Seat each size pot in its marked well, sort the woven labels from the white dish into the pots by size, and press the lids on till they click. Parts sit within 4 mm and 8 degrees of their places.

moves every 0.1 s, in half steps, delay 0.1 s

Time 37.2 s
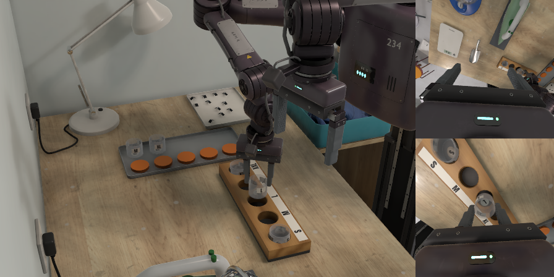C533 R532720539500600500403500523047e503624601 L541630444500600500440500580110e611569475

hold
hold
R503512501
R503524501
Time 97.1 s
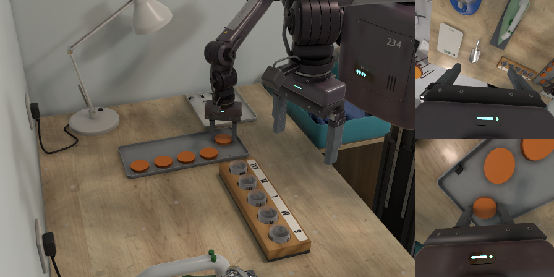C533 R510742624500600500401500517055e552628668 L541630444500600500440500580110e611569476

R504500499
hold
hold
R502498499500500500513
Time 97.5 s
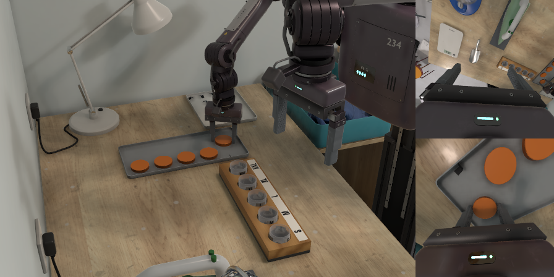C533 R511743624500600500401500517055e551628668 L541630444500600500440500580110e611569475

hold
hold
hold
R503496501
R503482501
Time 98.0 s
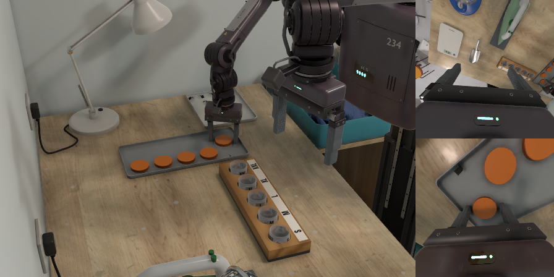C533 R510743624500600500401500517068e551628668 L541630444500600500440500580110e611569475

R504468499
R505462488
R507464477500498500460
R511478461500482500460
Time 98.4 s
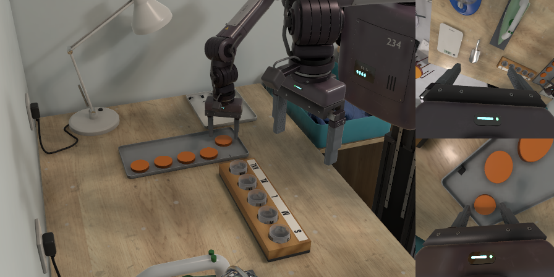C533 R511737623500600500401500517068e554627669 L541630444500600500440500580110e611569475

R513492448500464500460
R515498443500456500500
R516500445500456500462
R514500452500456500500
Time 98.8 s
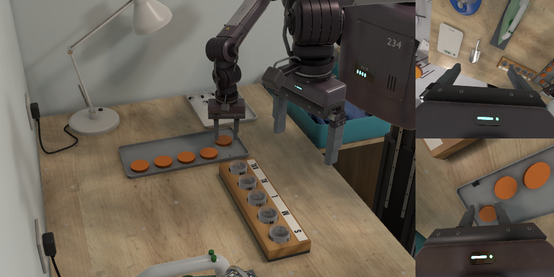C533 R513734613500600500400500494039e548627667 L541630444500600500440500580110e611569475

R512498458500458500500
R509498470500474500500
R507498481
hold
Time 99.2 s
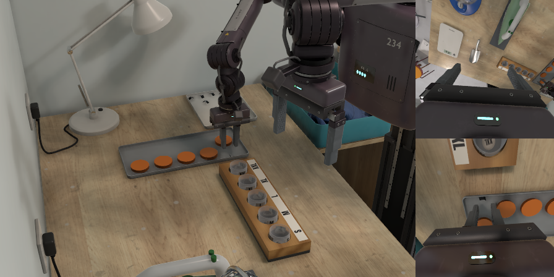C533 R515735604500600500406500467028e541628663 L541630444500600500440500580110e611569475

R503498497
hold
hold
hold
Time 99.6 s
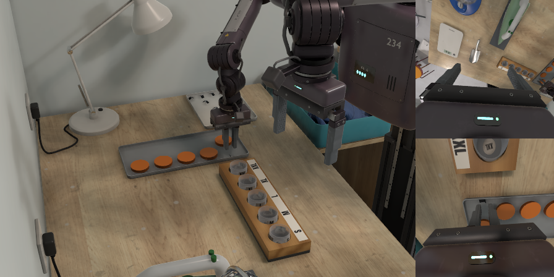C533 R515734603500600500406500467015e540628662 L541630444500600500440500580110e611569476

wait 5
R503502501
R501506502
R500508500
R502510499
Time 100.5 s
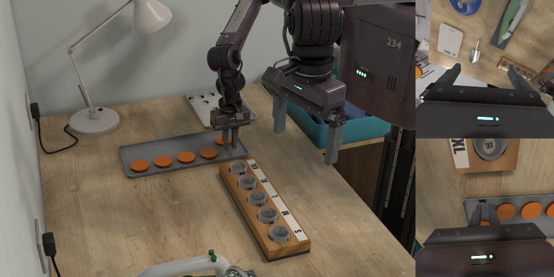C533 R515736603500600500406500467015e540628662 L541630444500600500440500580110e611569475

R502510499
R503510501
R503510501
R502510499
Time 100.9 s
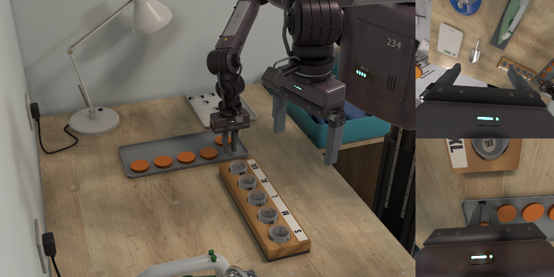C533 R515738603500600500406500467015e538629661 L541630444500600500440500580110e611569475

R502510499
R502510499
R502508499
hold
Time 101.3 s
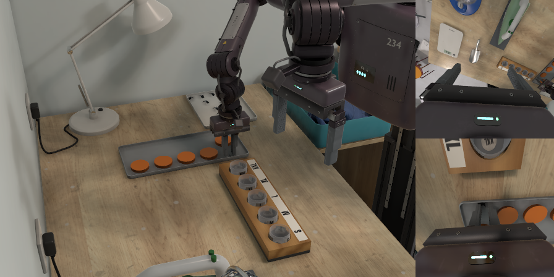C533 R515741603500600500406500467015e537629661 L541630444500600500440500580110e611569475

hold
R502498499500500500484
hold
hold
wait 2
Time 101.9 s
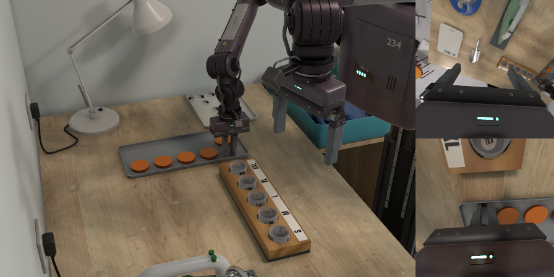C533 R515741603500600500406500467006e536629660 L541630444500600500440500580110e611569475

hold
hold
R503504501
hold
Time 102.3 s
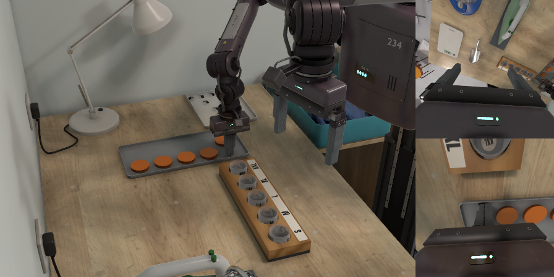C533 R515740603500600500406500467000e537629660 L541630444500600500440500580110e611569475

hold
hold
R503484501
R503462501
R503440497e526500517
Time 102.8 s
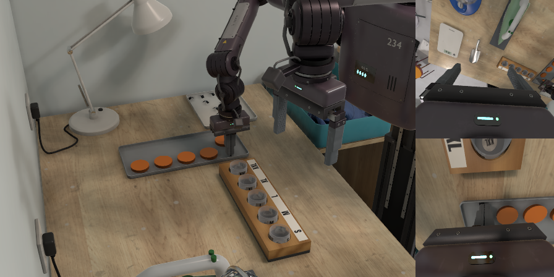C533 R515739603500600500406500467000e537629661 L541630444500600500440500580110e611569476

R505426488e521504512
R511440461
R516462432
R518482410
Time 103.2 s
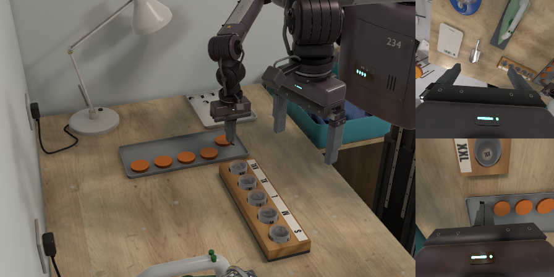C533 R516726599500600500406500467000e541629663 L541630444500600500440500580110e611569475

R520494404
R519500414
R517502434
R513504460
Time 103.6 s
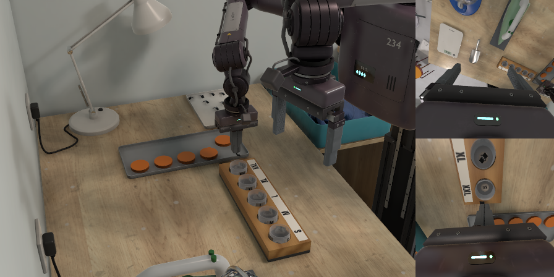C533 R519724580500600500406500467000e523630649 L541630444500600500440500580110e611569475

R508504479
R503502491
hold
hold
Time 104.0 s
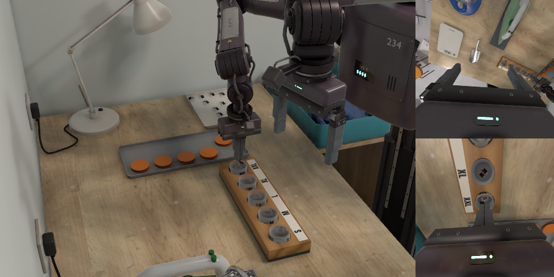C533 R520725574500600500406500467000e518631643 L541630444500600500440500580110e611569475

hold
R503512501
R503526501
R503532501
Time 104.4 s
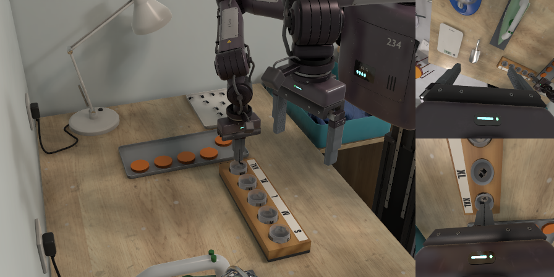C533 R520726574500600500406500467000e518631642 L541630444500600500440500580110e611569475

R503530501
R503522501
R502512499501500502514
R504506499
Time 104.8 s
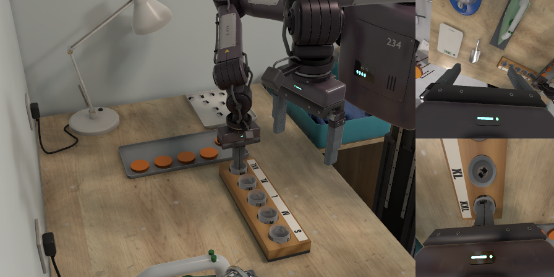C533 R520733574500600500406500467000e517633641 L541630444500600500440500580110e611569475

hold
hold
hold
hold
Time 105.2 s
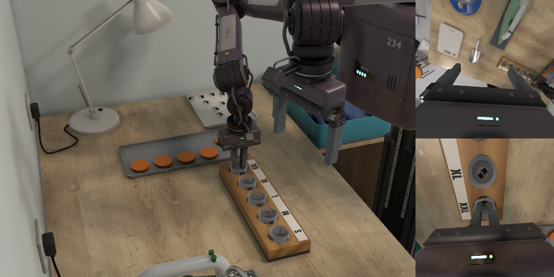C533 R520734574500600500406500467014e517633640 L541630444500600500440500580110e611569475

R503478501
R501460504
R500460513
R496470528499500498505
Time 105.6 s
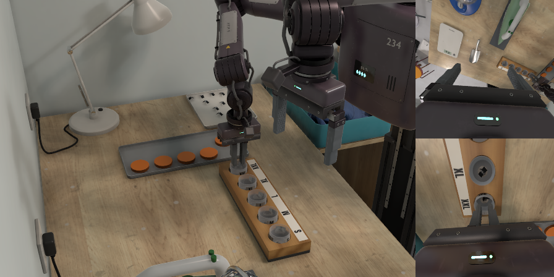C533 R520728575500600500406500467014e518632642 L541630444500600500440500580110e611569475

R489482558
R483492585500498500500
R481498600
R481498605500498500500e594494567
